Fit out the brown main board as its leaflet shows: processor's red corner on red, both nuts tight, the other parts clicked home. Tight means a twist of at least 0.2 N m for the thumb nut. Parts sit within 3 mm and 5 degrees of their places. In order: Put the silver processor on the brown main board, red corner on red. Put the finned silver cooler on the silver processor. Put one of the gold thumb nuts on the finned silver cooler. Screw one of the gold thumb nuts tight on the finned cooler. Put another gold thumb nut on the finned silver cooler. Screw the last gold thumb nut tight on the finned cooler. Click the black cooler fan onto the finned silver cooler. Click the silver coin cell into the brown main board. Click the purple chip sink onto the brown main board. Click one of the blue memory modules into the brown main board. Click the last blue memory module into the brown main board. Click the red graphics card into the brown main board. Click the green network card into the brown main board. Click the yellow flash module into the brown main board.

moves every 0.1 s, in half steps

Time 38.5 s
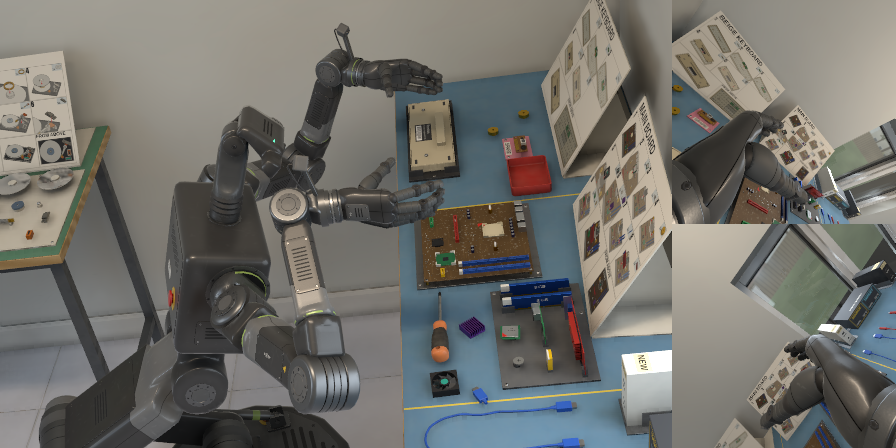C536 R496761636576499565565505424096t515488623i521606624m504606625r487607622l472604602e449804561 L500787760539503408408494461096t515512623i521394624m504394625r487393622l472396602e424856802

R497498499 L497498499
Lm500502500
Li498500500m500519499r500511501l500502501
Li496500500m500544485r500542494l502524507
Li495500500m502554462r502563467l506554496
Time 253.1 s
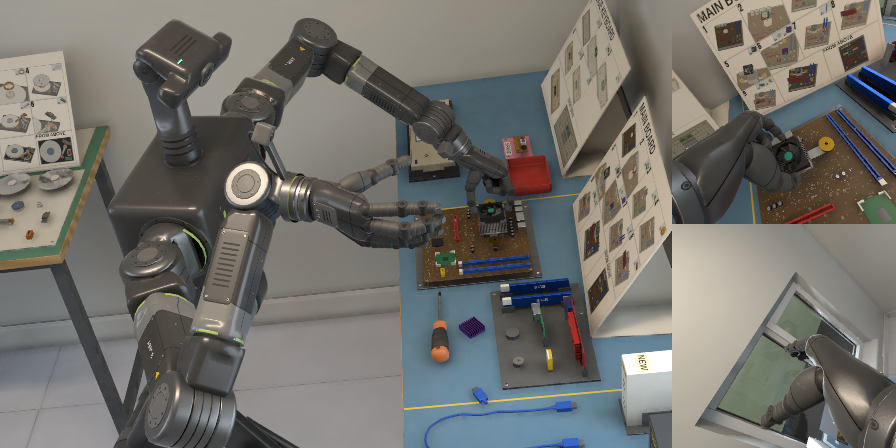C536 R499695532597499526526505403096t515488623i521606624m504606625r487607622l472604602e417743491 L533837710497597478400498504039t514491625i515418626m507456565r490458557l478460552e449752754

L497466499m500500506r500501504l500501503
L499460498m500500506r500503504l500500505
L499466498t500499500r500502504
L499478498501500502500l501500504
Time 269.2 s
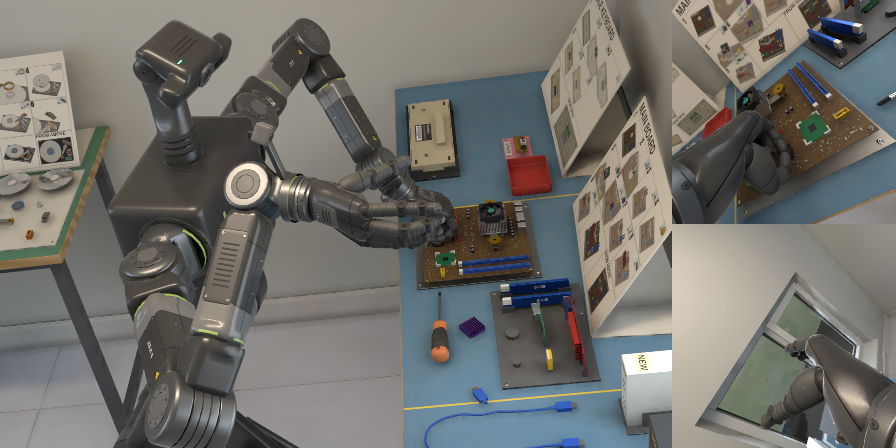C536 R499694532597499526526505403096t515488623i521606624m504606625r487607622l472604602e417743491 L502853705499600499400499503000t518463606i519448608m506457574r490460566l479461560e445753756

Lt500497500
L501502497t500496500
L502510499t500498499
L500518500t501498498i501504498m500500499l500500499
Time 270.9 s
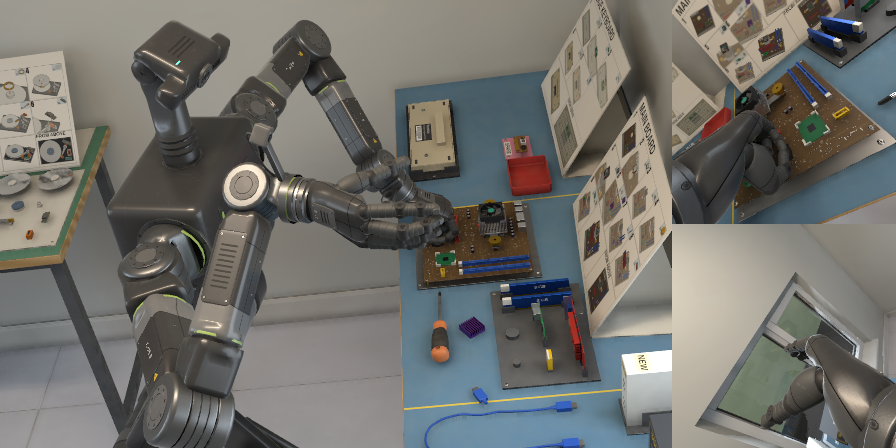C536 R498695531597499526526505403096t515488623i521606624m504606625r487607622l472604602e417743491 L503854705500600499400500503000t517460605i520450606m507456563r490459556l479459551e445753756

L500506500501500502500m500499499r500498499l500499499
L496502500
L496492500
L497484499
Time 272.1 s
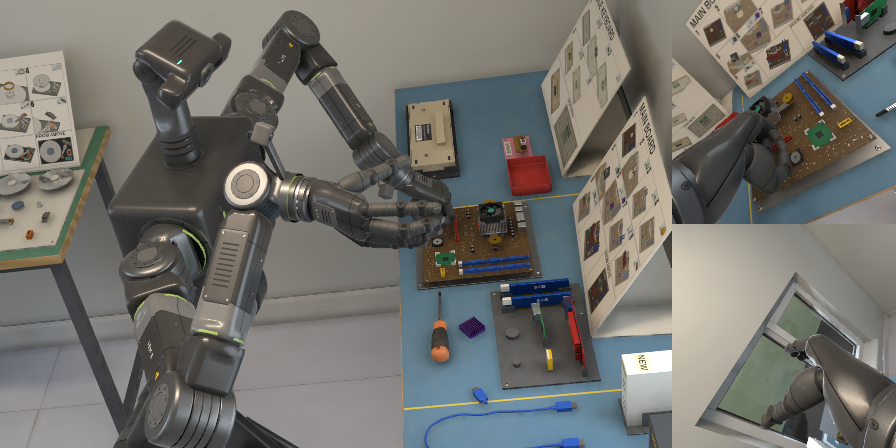C536 R498694531597499526526505403096t515488623i521606624m504606625r487607622l472604602e417743491 L502844705499600499400499503000t517460606i519450607m507455562r490456555l478458550e440748757

Li500500499m500501504r500502503l501501503
Lm500501504r500502504l501502504
Lt501499499m500500504
hold
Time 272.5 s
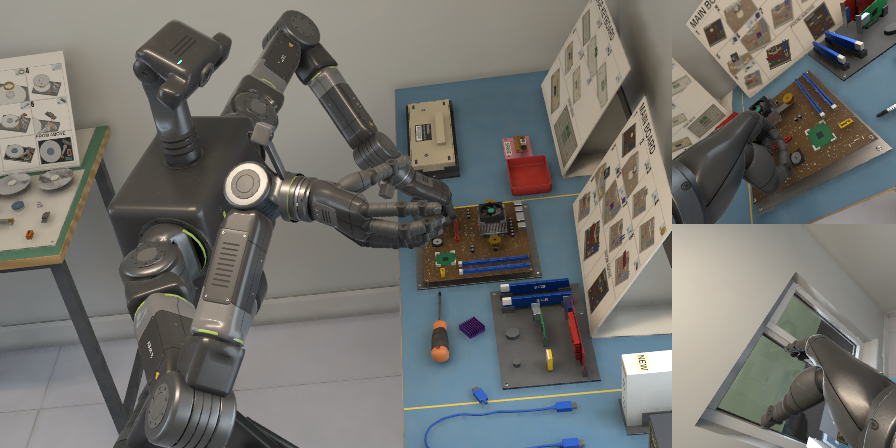C536 R499694532597499526526505403096t515488623i521606624m504606625r487607622l472604602e417743491 L502844705499600499400499503000t517461606i519449607m507456566r490459559l478460554e440748757

Lt501500501i500500502r500500501
Lt501510510i498487513m500500502r500500501
Lt499527518i495466519r500500502l501500502
Lt499540516i496452512m499501505r500502503l501501502
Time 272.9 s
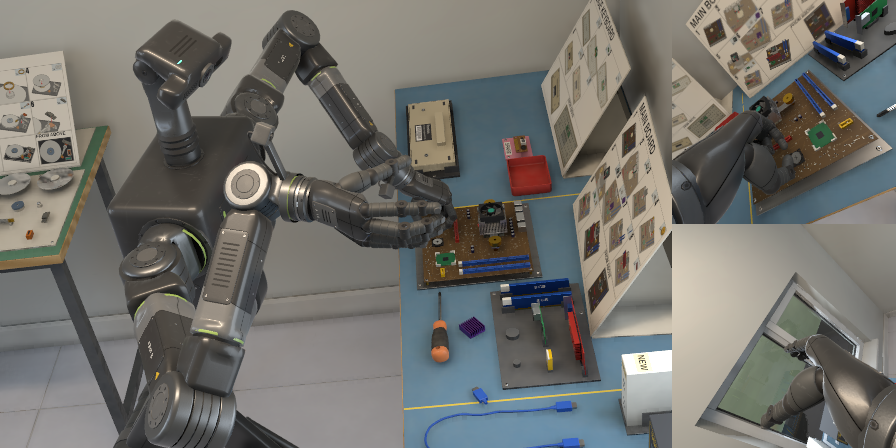C536 R499694531597499526526505403096t515488623i521606624m504606625r487607622l472604602e417743491 L502844705499600499400499503013t518472617i516433622m507456569r490459560l479460554e440748757

Lt498538507i499465503m499500505r500502504l501502503
Lt499522500m500500505l500502503
Lt499511498i501493498m500500502r500500502l500500502
Lt499505499r500500502l500500501
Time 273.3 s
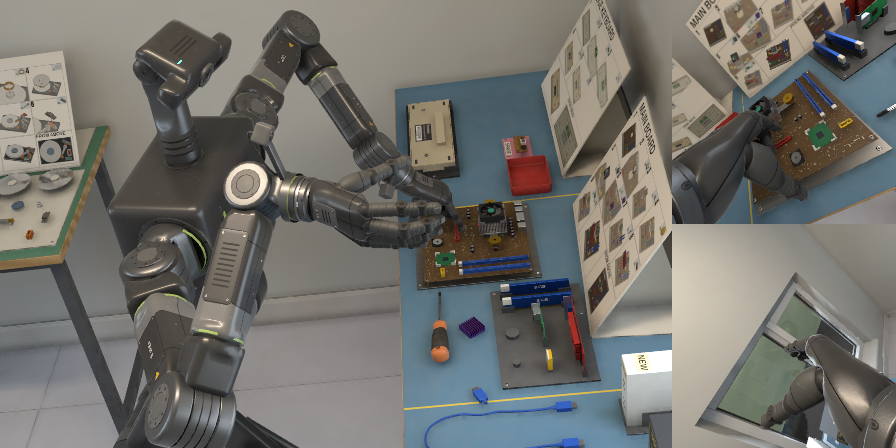C536 R499694531597499526526505403096t515488623i521606624m504606625r487607622l472604602e417743491 L502844705499600499400499503068t516509624i515397625m506456574r490461564l479462558e440748757

Lt499503499l500499501
Lr500499501
hold
Ll500500501
Lt500495501i500501500
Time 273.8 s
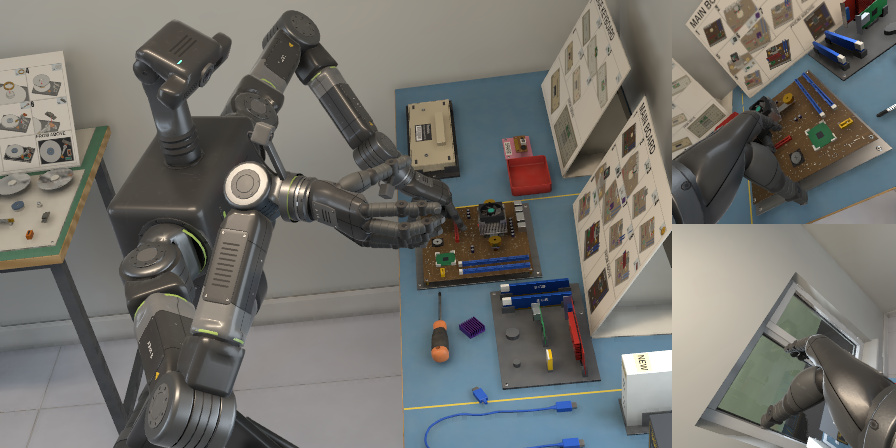C536 R499694531597499526526505403096t515488623i521606624m504606625r487607622l472604602e417743491 L502844705499600499400499503071t515512623i516396624m506456574r490460566l479461559e440748757

L500494496501502497500t500489501i500507501
L501488493502504495500t500485501i500511501
L500486487501510490500t500487500i500508499
L501486481502514483500t500488500i500505498
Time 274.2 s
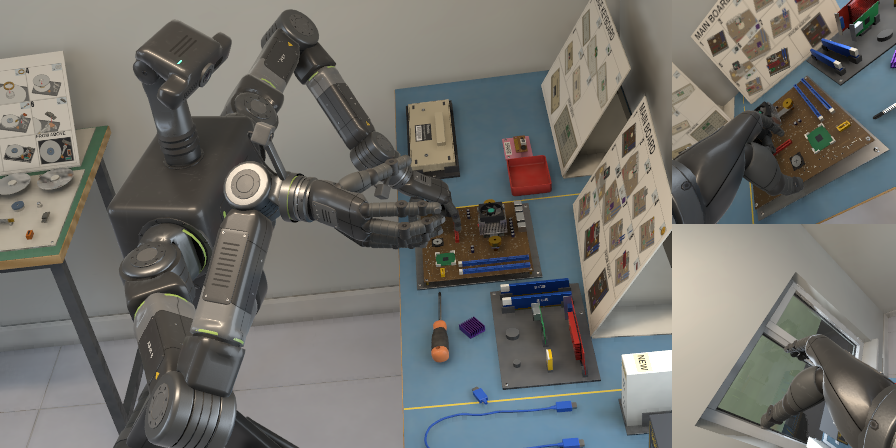C536 R499694532597499526526505403096t515488623i521606624m504606625r487607622l472604602e417743491 L502842703505600500400505508047t515495624i516410626m506456574r490460566l479461560e440748757

L501486472503518476500t500488500i500507499
L502488465504520473500t500494500i500511500
L502488453503524471500t500496500i500506500
L504488444501526472500t500498500i500505500
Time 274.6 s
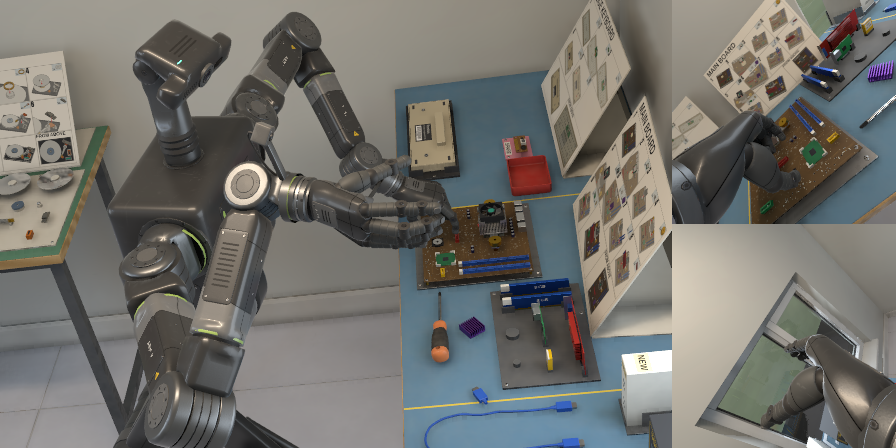C536 R498694531597499526526505403096t515488623i521606624m504606625r487607622l472604602e417743491 L504839695524597500406524523034t515487624i516419625m506456574r490460566l479461560e441749757

L508486427503530476500t500498500i500503500
L513488414506532481500t500502500i500501500
L517490400508532489500t500499500i500502500
L518492395511532494500t500492499i500508499m500500499r500500499l500500499
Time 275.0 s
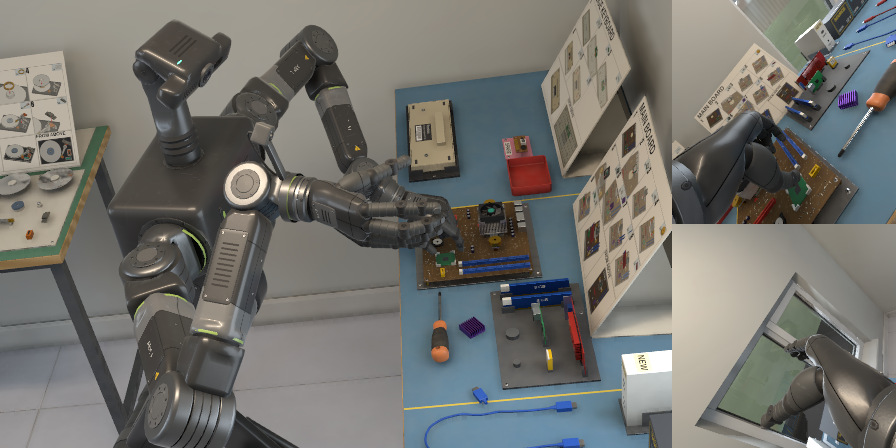C536 R498694531597499526526505403096t515488623i521606624m504606625r487607622l472604602e417743491 L506837677535594497416532544032t515486624i516422625m506456574r490460566l479461560e448756754

L518492390512534498500t500499500i499500500m500500501r499500500l501500500
L517496393513534500500t500501500i500498500m500500501e575540457
L516498396517532502500r500500501
L517500405522530504500i500499500
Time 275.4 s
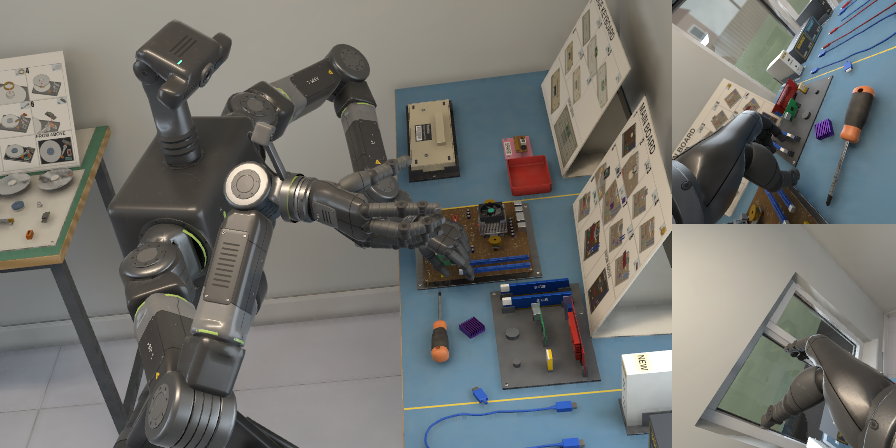C536 R499695531597499526526505403096t515488623i521606624m504606625r487607622l472604602e417743491 L510836658535594499428527564031t515484624i515422625m506456575r490460566l479461560e464766745

L513502415525526505500
L512504430529524503500
L506506444530522502500
L504508457530520500500
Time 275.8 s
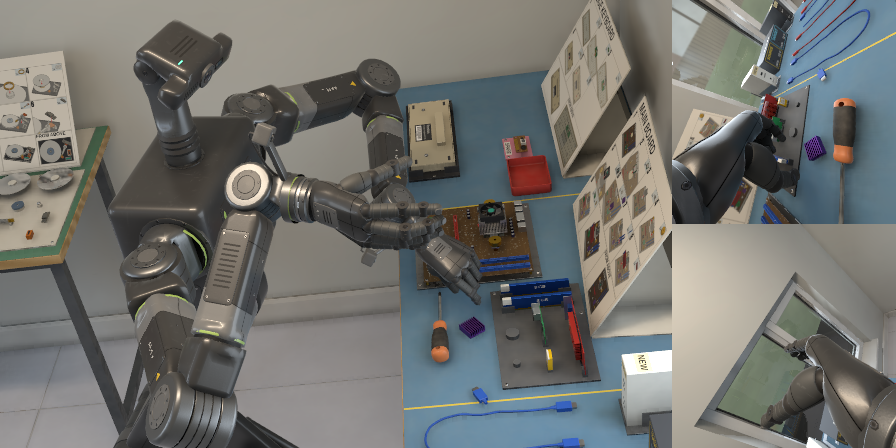C536 R499695531597499526526505403096t515488623i521606624m504606625r487607622l472604602e417743491 L512837643533594512440511579031t515485624i515421625m506456575r490460566l479461560e479769732

L503508467524516498500e545498448
L504510478517512498500e533496460
L501512486510508497500
L500516496
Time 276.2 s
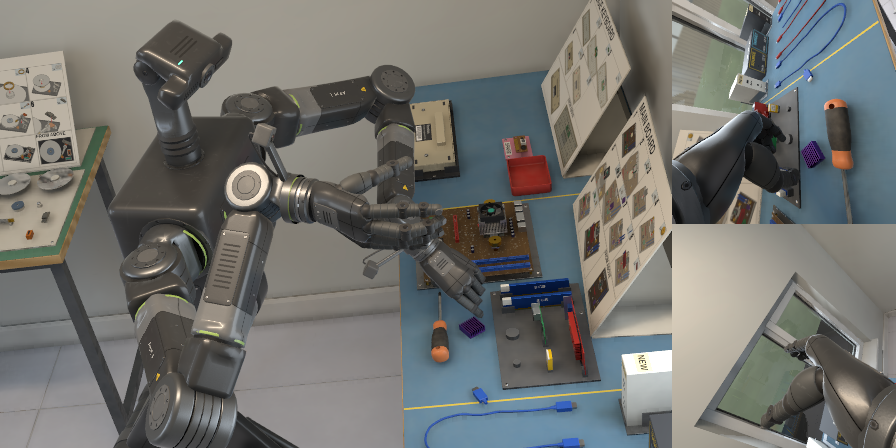C536 R499695531597499526526505403096t515488623i521606624m504606625r487607622l472604602e417743491 L513840637536591521448500586031t515485624i515421625m506456575r490460566l479461560e486769723

L500514500
hold
L498502501
hold
hold
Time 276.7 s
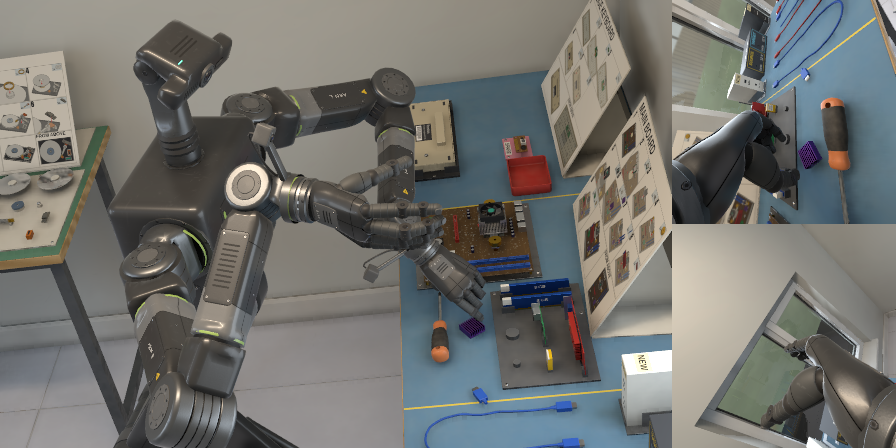C536 R499695531597499526526505403096t515488623i521606624m504606625r487607622l472604602e417743491 L513842637536591521448501586031t515485624i515421625m506456575r490460566l479461560e486771723

hold
hold
hold
L499498503
hold
hold
L498498501
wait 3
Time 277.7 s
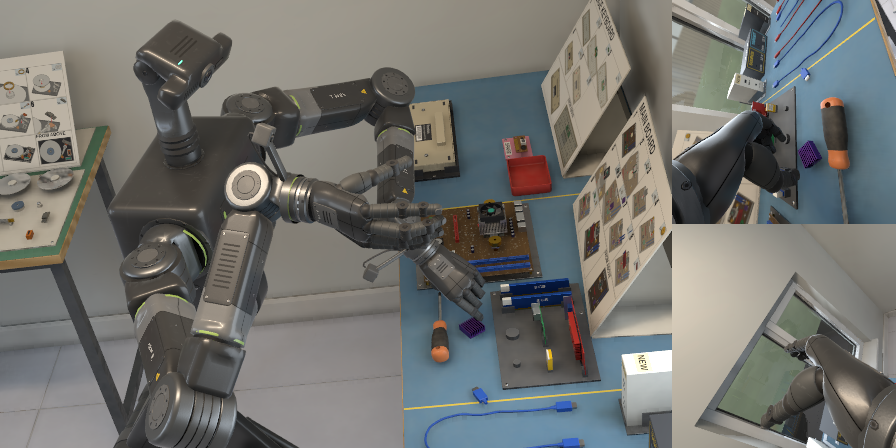C536 R499695531597499526526505403096t515488623i521606624m504606625r487607622l472604602e417743491 L513842638536591521448501586031t515485624i515421625m506456575r490460566l479461560e486771723

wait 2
L499510503
L499522503501500502500
L499538503
L500544500
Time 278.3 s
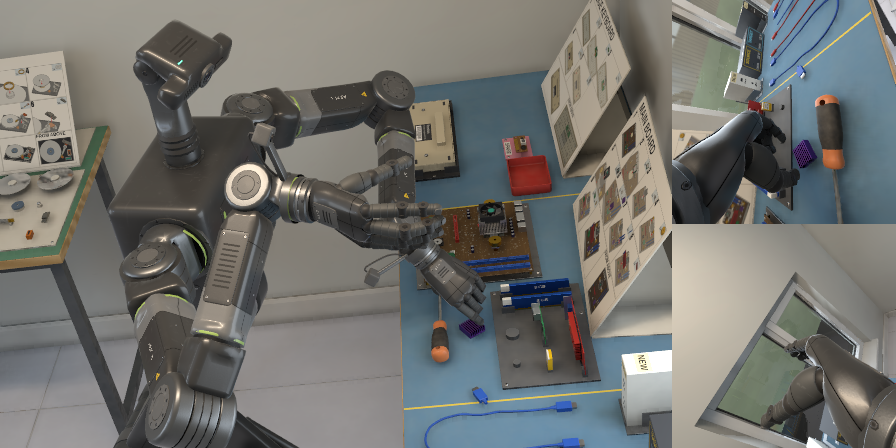C536 R499695531597499526526505403096t515488623i521606624m504606625r487607622l472604602e417743491 L513845638536591522448500586031t515485624i515421625m506456575r490460566l479461560e485773722

L499542503
L498528501t500497500i500502500
L498514501t500491500i500508500
L498506501t500488500i500512500
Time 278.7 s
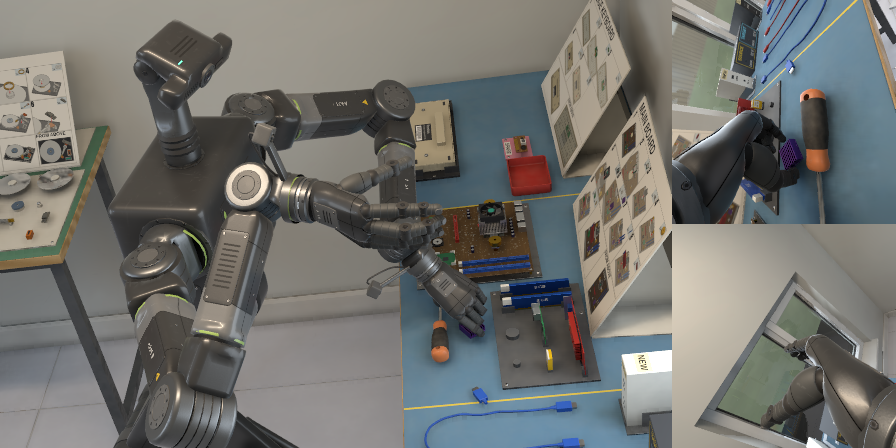C536 R499695531597499526526505403096t515488623i521606624m504606625r487607622l472604602e417743491 L513853638536591522448500586029t515483624i515423625m506456575r490460566l479461560e485777721

Lt500496500i500505500
Lt500497499i500503499m500500498r500500499l500500499
Lt501493498i501507498m500500497r500500497l500500497
Lt501491498i501508498m500500497
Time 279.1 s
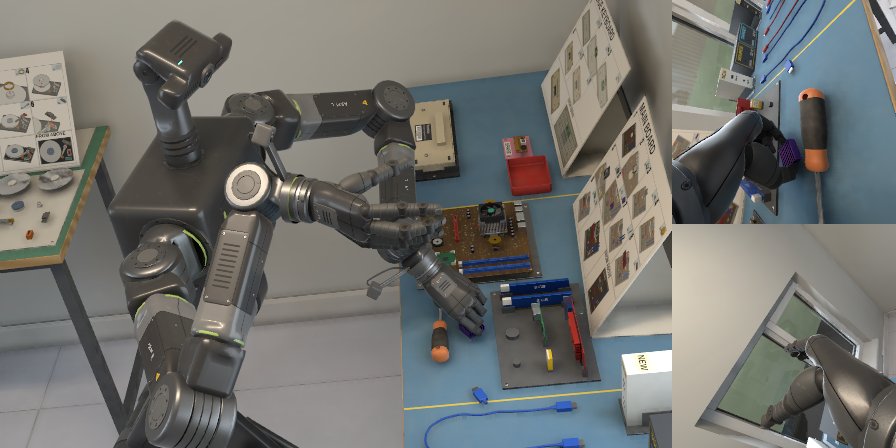C536 R499695531597499526526505404096t515488623i521606624m504606625r487607622l472604602e417743491 L513853638536591522448500586020t515477624i515429625m506456574r490460566l479461559e485777721

Li501509499m500500497r500500497l501500497
Lt500491499m500500497r500500497l501499497
Lm500500497r500500497
Lm500500497r500500497l500500498
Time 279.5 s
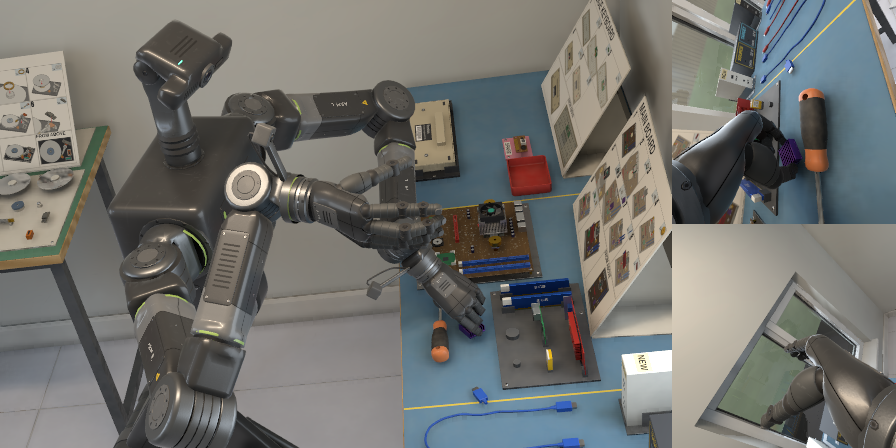C536 R499695531597499526526505404096t515488623i521606624m504606625r487607622l472604602e417743491 L513853638536591522448500586019t515476624i515430625m506456569r490460561l479460555e485777721

Lm500500497r500500497l500500498
hold
L501498502i501509498m500500497r500499498l500499498
L501488502
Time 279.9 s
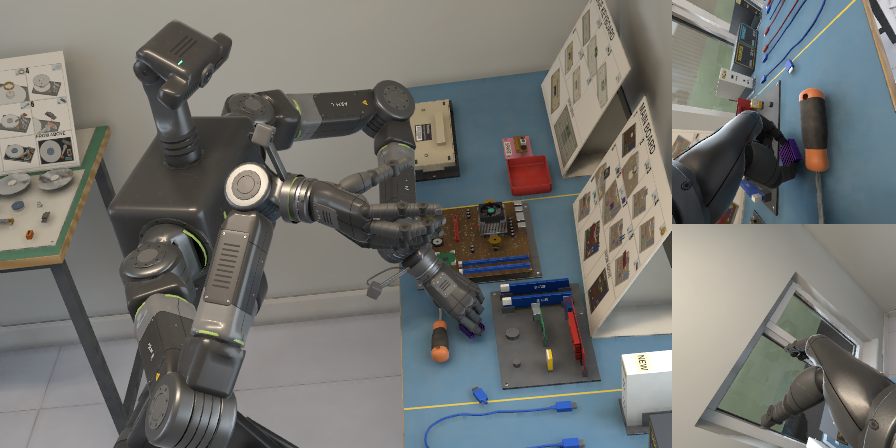C536 R499695531597499526526505403096t515488623i521606624m504606625r487607622l472604602e417743491 L513853638536591522448500586019t515476624i515430625m506456565r491459558l479460552e485777721

L499476503502502499500
L497466511500506500500t501491498m500499498r499499499l500499499
L494462526498512501500e488460536
L494462551498520501500
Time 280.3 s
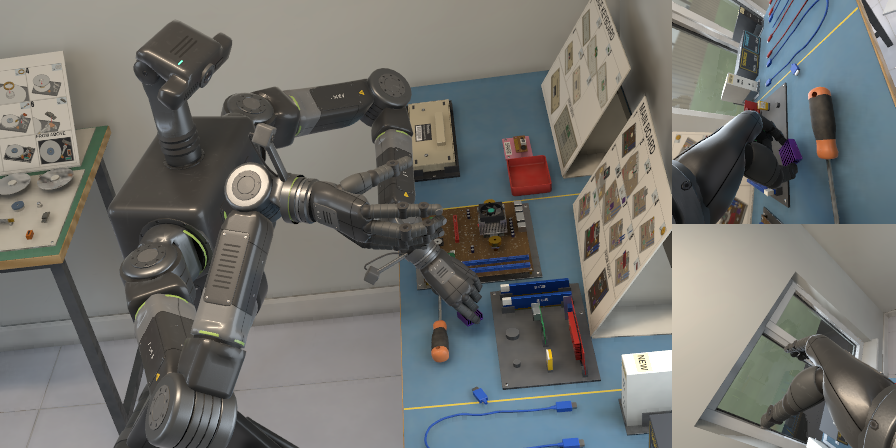C536 R499695531597499526526505404096t515488623i521606624m504606625r487607622l472604602e417743491 L512846641537591519454500589019t515476624i515430625m506455563r490458557l478459551e484772725

L489468572499526503500r500499499
L484476588499526503500
L483482595498526501500
L483490600500524500500
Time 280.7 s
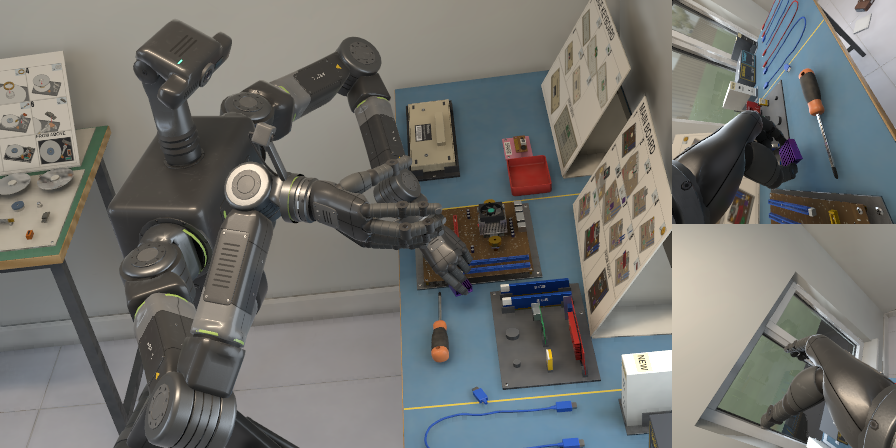C536 R499695531597499526526505404096t515488623i521606624m504606625r487607622l472604602e417743491 L509842660539591511471500596019t515476624i515430625m506455563r490458556l478459551e470761742

L484494597500524500500
L486498580501520502500
L489502565500516500500
L491504555500516500500
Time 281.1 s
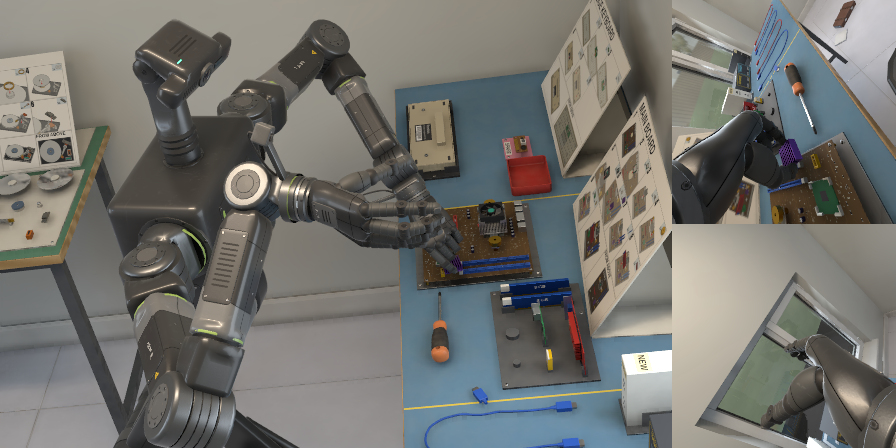C536 R499695531597499526526505404096t515488623i521606624m504606625r487607622l472604602e417743491 L506842675541591506485500599019t515476624i515430625m506455563r490458556l478459551e455753752

L492504552500514500500
L494502544502514499500
L493504538502514499500
L494506535502514499500
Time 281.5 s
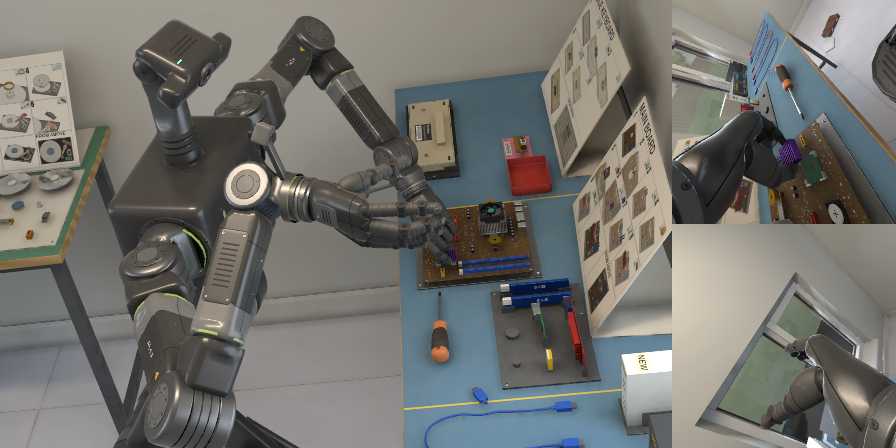C536 R499694531597499526526505404096t515488623i521606624m504606625r487607622l472604602e417743491 L505843684542591502494500600019t515476624i515430625m506455563r490458556l478459551e448751755

L496506534500514500500
L494508531500514500500
L496510522499512498500
L499512512
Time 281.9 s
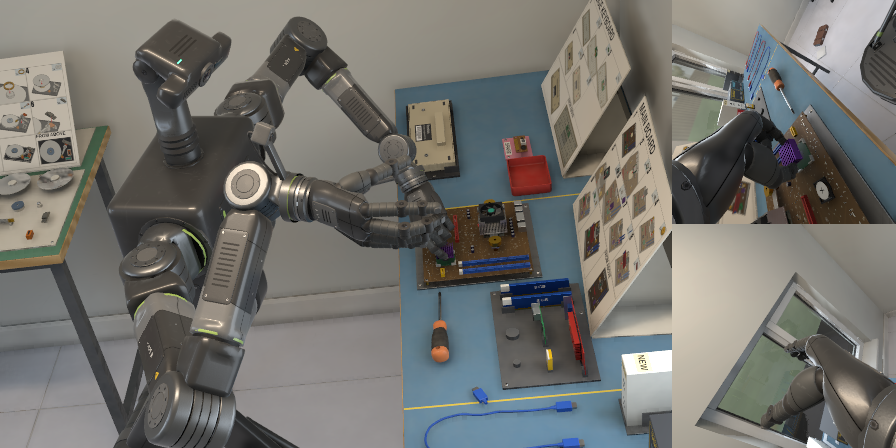C536 R499694532597499526526505403096t515488623i521606624m504606625r487607622l472604602e417743491 L504845690542591498503501600019t515476624i515430625m506455563r490458556l478459551e444752756

L502512504
L500508500
hold
L499500498
hold
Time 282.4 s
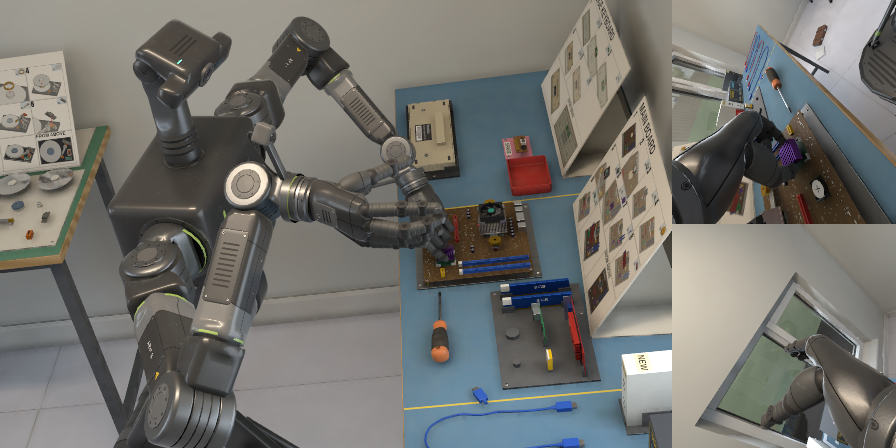C536 R499694531597499526526505403096t515488623i521606624m504606625r487607622l472604602e417743491 L504846690542591498503501600019t515476624i515430625m506455563r490458556l478459551e445752756

hold
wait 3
L501498497
hold
hold
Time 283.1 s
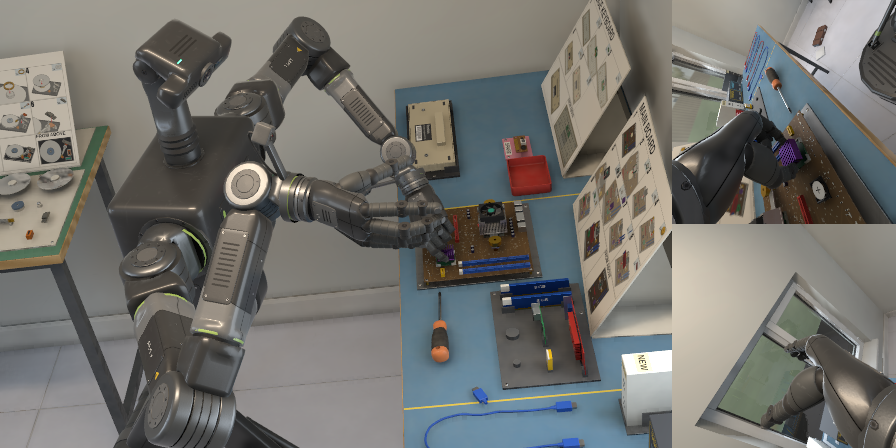C536 R499694531597499526526505403096t515488623i521606624m504606625r487607622l472604602e417743491 L504846690542591498503501600019t515476624i515430625m506455563r490458556l478459551e445752756

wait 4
L502500499
L500504500502498499500
L500506500
L500506500
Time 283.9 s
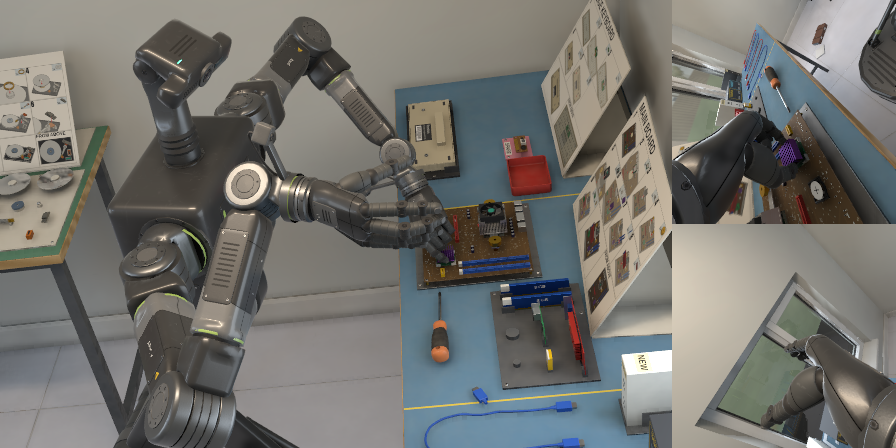C536 R499694531597499526526505403096t515488623i521606624m504606625r487607622l472604602e417743491 L504847690543590499502500600019t515476624i515430625m506455563r490458556l478459551e446752756

L501504502501500502500
L500504500
L501504497
hold
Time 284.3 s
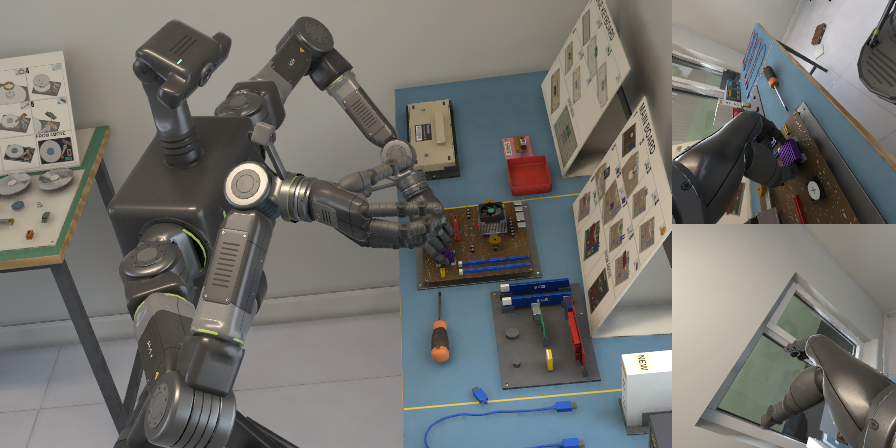C536 R499694531597499526526505403096t515488623i521606624m504606625r487607622l472604602e417743491 L504848690542591500502499600019t515476624i515430625m506455563r490458556l478459551e447752755

hold
L502500499
hold
hold
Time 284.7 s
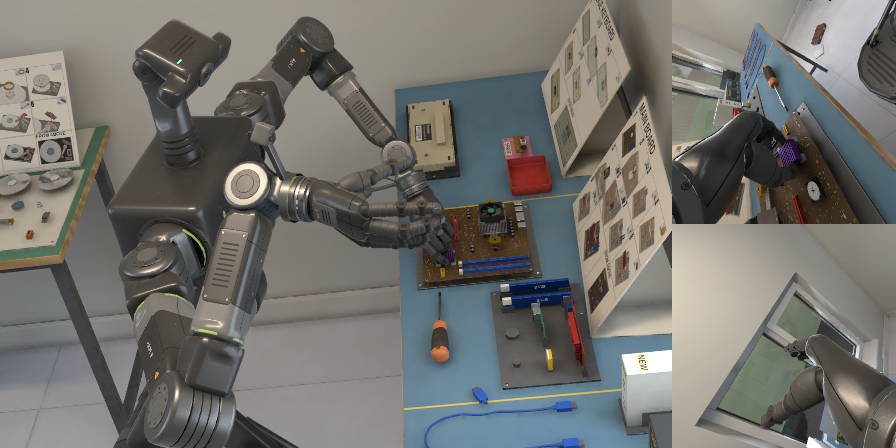C536 R498694531597499526526505403096t515488623i521606624m504606625r487607622l472604602e417743491 L504849690542591499502500600019t515476624i515430625m506455563r490458556l478459551e447752755

L500502500t501488497i501511497
L500508500t502478494i503521494m500500501r500500501l500500501
L502514499t503470490i504528490
L500520500i504528490r500499500
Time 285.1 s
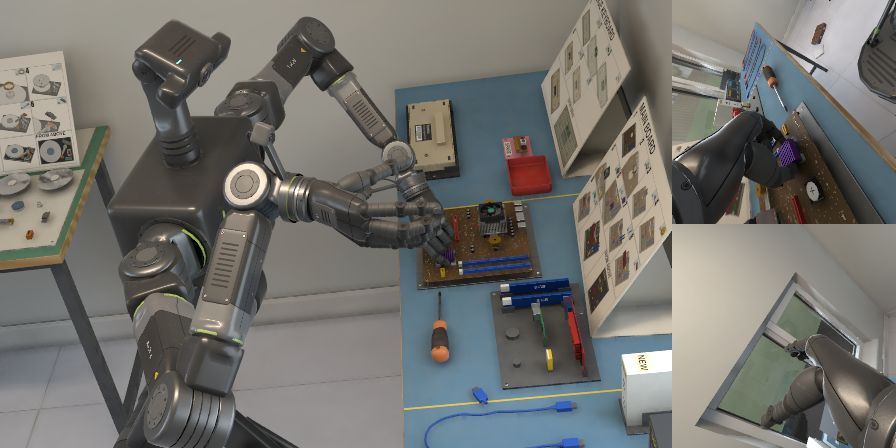C536 R498694531597499526526505403096t515488623i521606624m504606625r487607622l472604602e417743491 L504849690542591499502500600018t515476624i515431625m506455563r490458557l478459551e448752755

L500520500t503469490i504528490l500500499
L502520499t504469489m500500499
L503518501
L501516502
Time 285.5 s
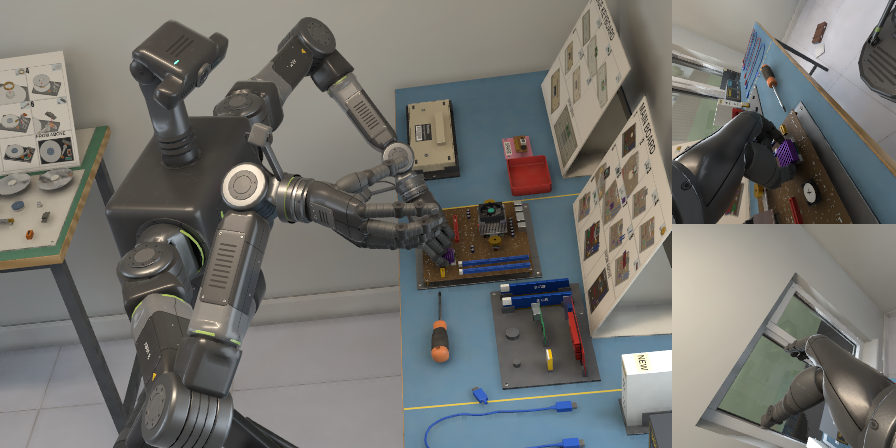C536 R498694531597499526526505404096t515488623i521606624m504606625r487607622l472604602e417743491 L504850690543590499502500600018t513476624i515432624m506455563r490457556l478459551e449752755

L499516503
hold
L499514503
hold
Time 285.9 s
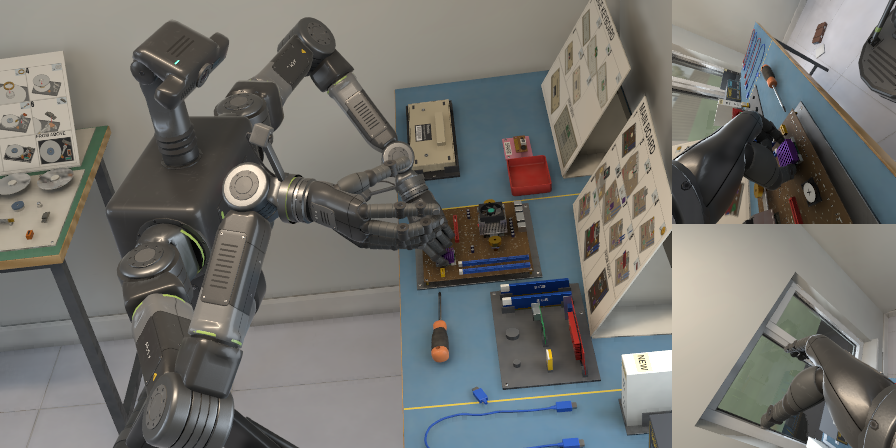C536 R498695531597499526526505403096t515488623i521606624m504606625r487607622l472604602e417743491 L504850690543590499502500600018t513476624i515432624m506455563r490457556l478459551e448752755

hold
L501504502501500502500t504471491i504526492r500500499
Lt504475493i504522494
L501502502t504478494i504520494
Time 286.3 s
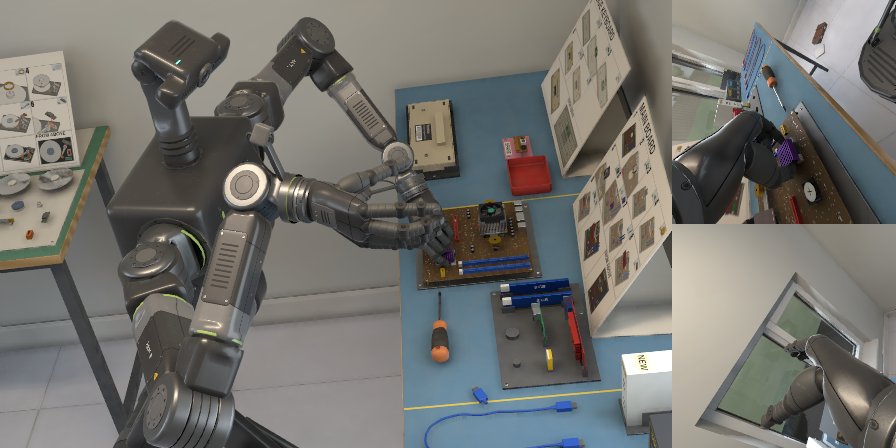C536 R498695531597499526526505403096t515488623i521606624m504606625r487607622l472604602e417743491 L504850690543590499502500600018t513476624i514431625m506455563r490457556l478459551e448752755

L501496502t503480495i503518495
L500492500t502482496i502517496
L500490500t502483496i502516496
L500490500t501484496
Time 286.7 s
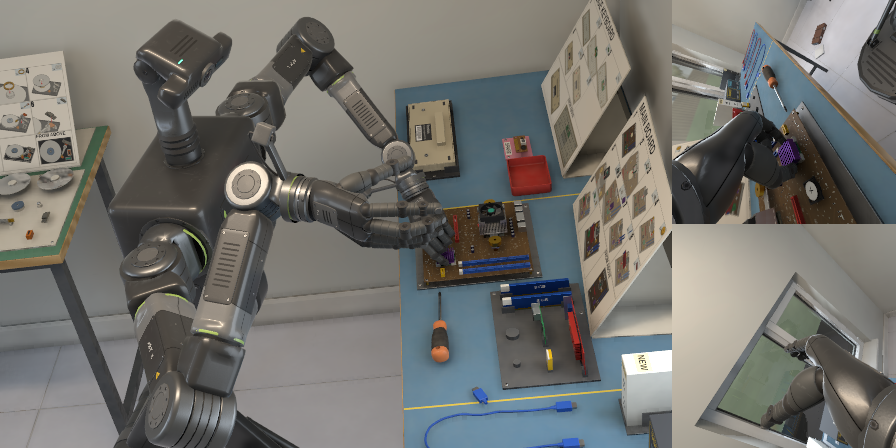C536 R499695531597499526526505403096t515488623i521606624m504606625r487607622l472604602e417743491 L504849690542591499502500600018t515476624i515430625m506455563r490457556l478459551e447752755

L500490500t501485496i502515496
Lt500486496
hold
hold
Lt500493499i501508499
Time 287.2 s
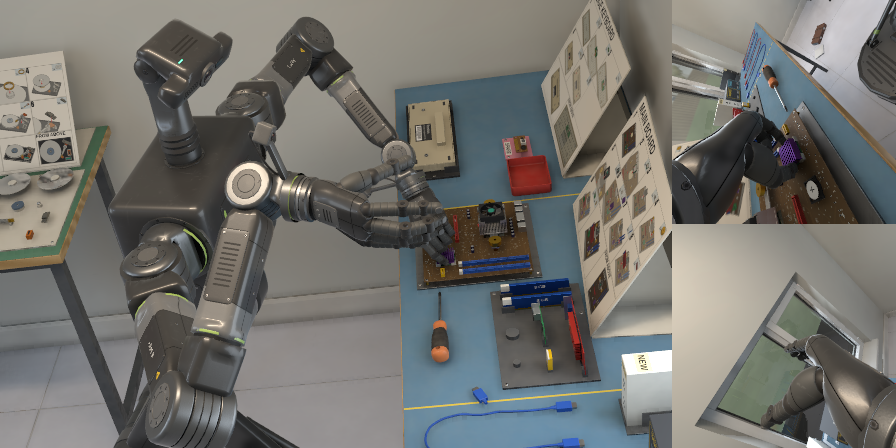C536 R499694532597499526526505403096t515488623i521606624m504606625r487607622l472604602e417743491 L504849691542591499502500600018t515475624i516430625m506455563r490457556l478459551e447752755

L497494499t500500501i499500500
L497496499t500501500i500499500
L498500501t500501500i500499500
Lt500501499i501498500
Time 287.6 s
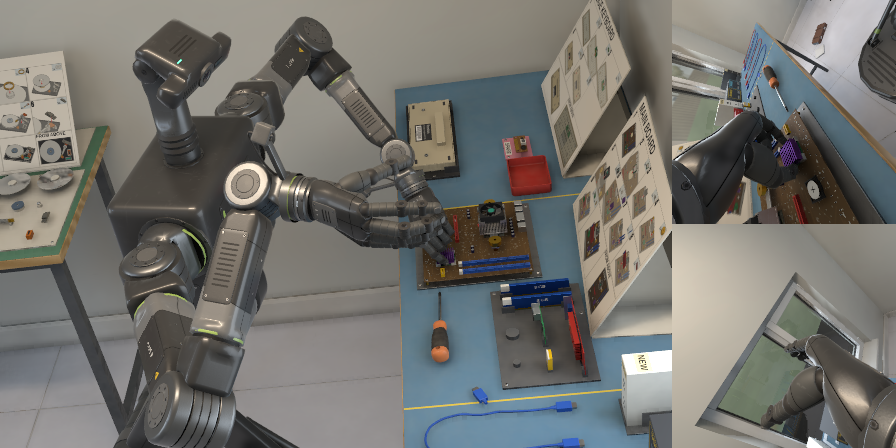C536 R498694532597499526526505404096t515488623i521606624m504606625r487607622l472604602e417743491 L504848691543590499502500600022t515478625i516427626m506455563r490457556l478459551e446752755

L500498500t500502500i500498500
L499488498t500505500i500495500m500501504r500502504l501501503
L499478498i499497500m500501506r500501504l500501503
L500468500m500500506r500502507l501502506
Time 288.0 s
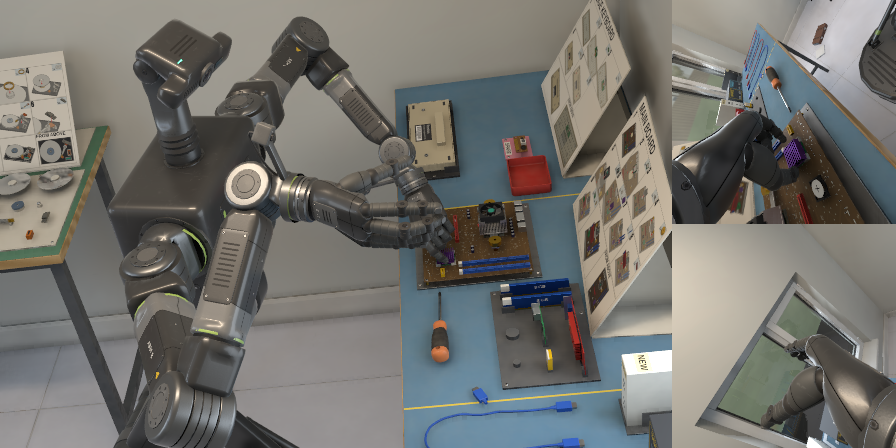C536 R499695532597499526526505403096t515488623i521606624m504606625r487607622l472604602e417743491 L504845691542591499502500600027t515482625i515423626m506456567r490458559l478460553e444752756

L500462500m500500506r500500504l500501503
L500466500i500501500m500500505r500499503e479494507
L500478500m500500504r500500502l500500502e491494505
L499488498e499496503
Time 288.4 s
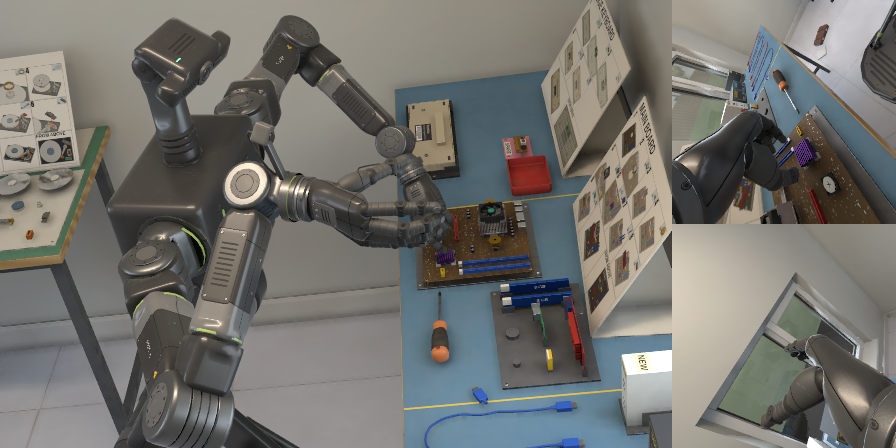C536 R498694531597499526526505403096t515488623i521606624m504606625r487607622l472604602e416742491 L504840691542591499502500600028t515482625i515424626m506456573r490459564l478461557e440751757

hold
Lr500501501l501500502
Lr500501501
Lr500501501
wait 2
Lt500503501i500495501m500500505
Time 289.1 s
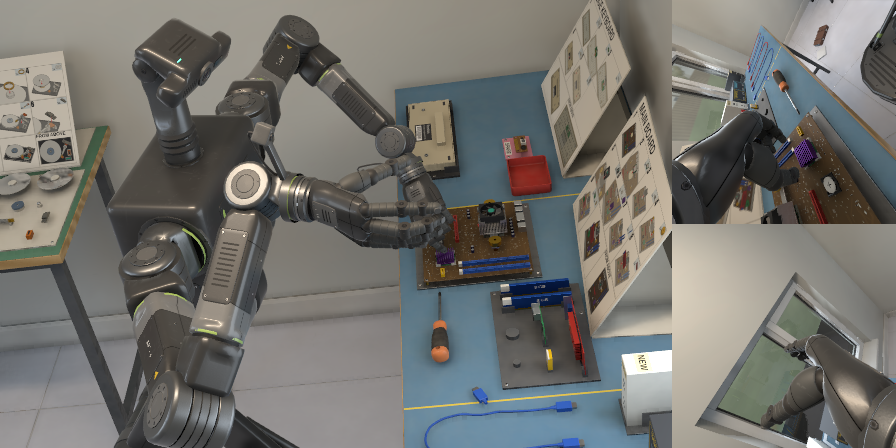C536 R499694531597499526526505403096t515488623i521606624m504606625r487607622l472604602e417743491 L504839691542591499502500600028t515483625i515424626m506456574r490460566l479461559e440751757

Lt500512501i502486501m499496521
Lt500522500i506477500m498474543
Lt500524498i506478498m500449544
Lt500518497i506485497m501445526
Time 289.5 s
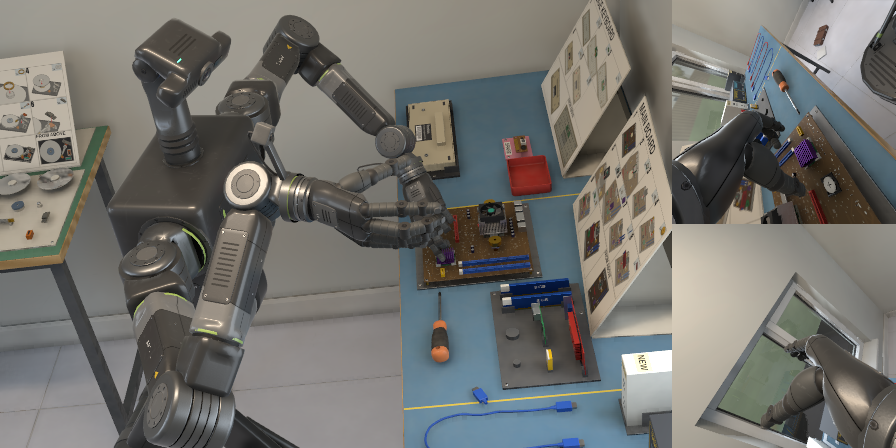C536 R499694531597499526526505403096t515488623i521606624m504606625r487607622l472604602e417743491 L504839691542591499502500600073t515504625i520400626m504431619r490460566l479461559e440751757

Lm502466506
Lm501484499
hold
hold
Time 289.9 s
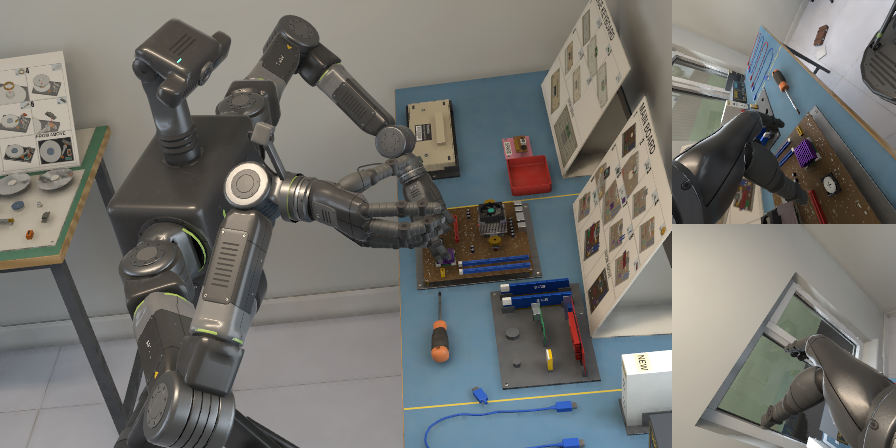C536 R499694531597499526526505403096t515488623i521606624m504606625r487607622l472604602e417743491 L504839691542591499502500600096t515512623i523394624m506394625r490460566l479461559e440751757

hold
Re507506501 L503492496501500502500t500493501i500503501m500504500e494512501
L508484493500500504500t500487501i500508501m500510500
L518478483499500510500t500484501i500511501m500513500
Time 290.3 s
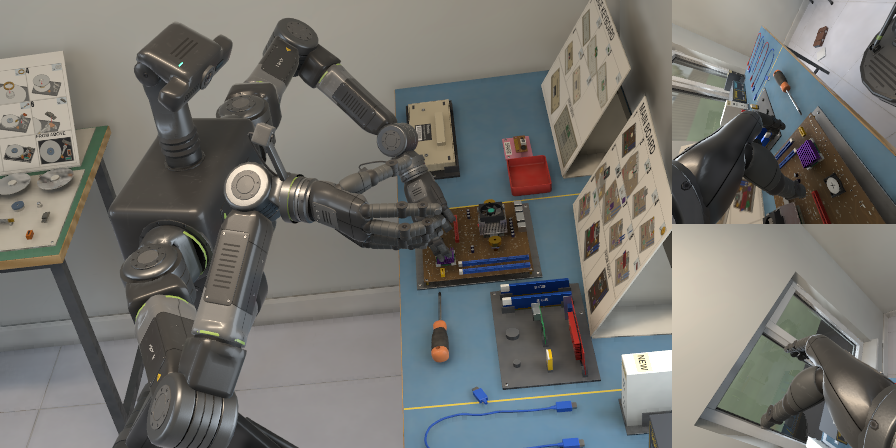C536 R499695532597499526526505403096t515488623i521606624m504606625r487607622l472604602e417744491 L505838690540591499502500600087t515502624i523401626m506401625r490460566l479461559e439752757

L527476474498500513500t500487500i500512500m500513500
L540480460498502508500t500487500i500511500m500513500
L549482451t500487500i500511500m500512500
L555484443499502498500t500486500i500511500m500512500
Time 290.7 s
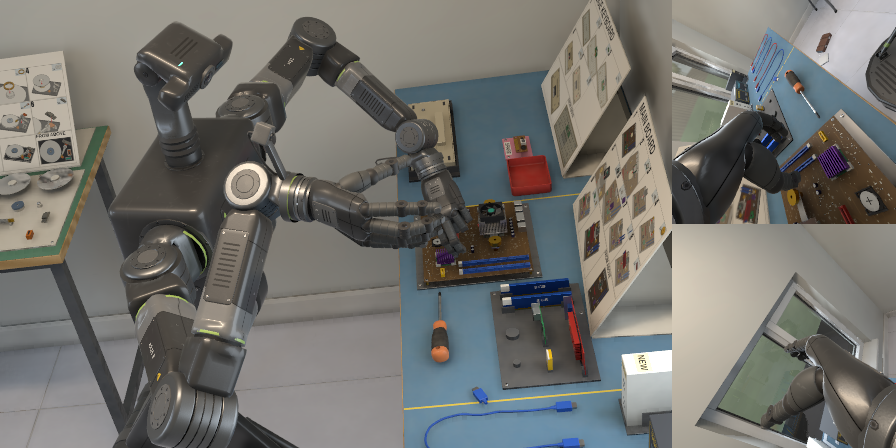C536 R499694532597499526526505403096t515488623i521606624m504606625r487607622l472604602e417743491 L513834681536593498503501600055t515486624i523416626m506418625r490460566l479461559e449752754

L558486439498500496500t500489500i500511500m500512500
L560490438500500496500t500491500i500512500m500512500
L557492437t500492500i500512500m500511500
L559494436t500492500i500512500m500510500
